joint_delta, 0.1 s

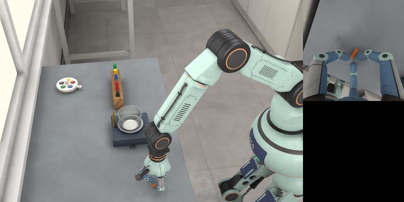R joints -11 41 98 -3 34 99, 492 100 18, 0 0 -100, 8 -100 0, 18, tips 0 -17 132, 15 8 132, -15 8 132. Torso joints 273. Base. Camera 658 876 1109, -14 -74 -66, -98 19 0

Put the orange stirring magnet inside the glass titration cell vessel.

R501501499500499499501t500500500i500499500m500500500
